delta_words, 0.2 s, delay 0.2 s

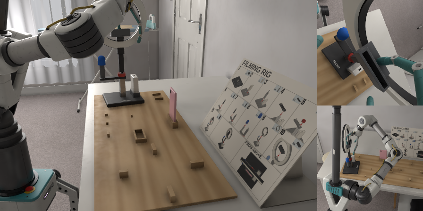R -160 167 1155, -16 86 48, 67 -26 69, 121, tips 0 -103 197, 16 11 199, -68 39 200. Base. Camera 476, 0 39 92, 100 0 0

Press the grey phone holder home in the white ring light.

R up 3 away 4 tipnear 2 close 5t500500500i495496501m500500500 B500500500
